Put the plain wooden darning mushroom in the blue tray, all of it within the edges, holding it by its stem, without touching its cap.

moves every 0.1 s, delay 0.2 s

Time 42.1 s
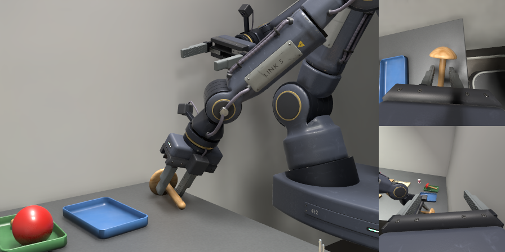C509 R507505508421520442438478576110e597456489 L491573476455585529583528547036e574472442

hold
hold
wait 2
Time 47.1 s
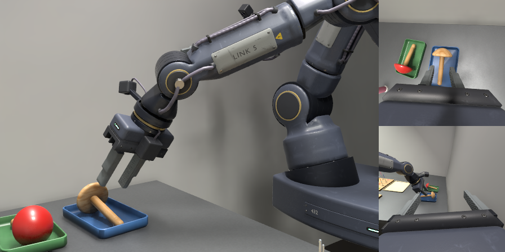C509 R507505508421520442438478576110e597456489 L467557447449584516568528568038e570476439

L516474499
L511483500e512490497
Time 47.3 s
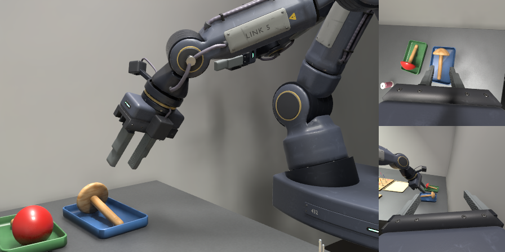C509 R507505508421520442438478576110e597456489 L472548447449584516568528568038e575470439

L506493501e505496497
L502498500
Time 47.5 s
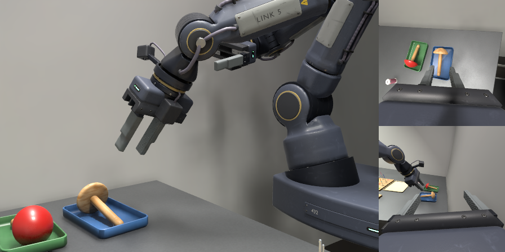C509 R507505508421520442438478576110e597456489 L476542447449584516568528568038e579466439

hold
hold
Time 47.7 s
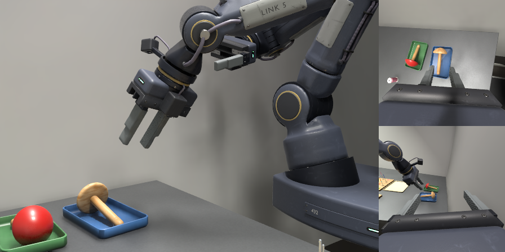C509 R507505508421520442438478576110e597456489 L477540447449584516568528568038e581465438

hold
hold
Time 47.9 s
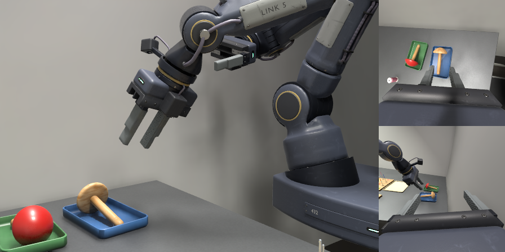C509 R507505508421520442438478576110e597456489 L477541447449585516568528568038e581465438

hold
hold
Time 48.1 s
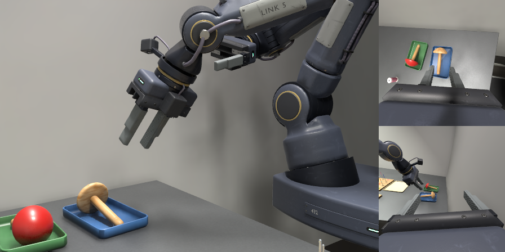C509 R507505508421520442438478576110e597456489 L477541447449585516568528568038e581465438

hold
hold
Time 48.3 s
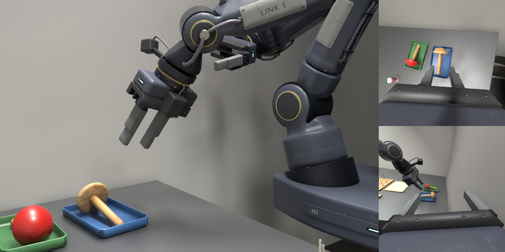C509 R507505508421520442438478576110e597456489 L477541447449585516568528568038e581465438

hold
hold
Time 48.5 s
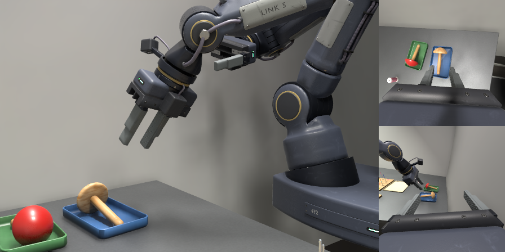C509 R507505508421520442438478576110e597456489 L477541447449585516568528568038e581465438

done
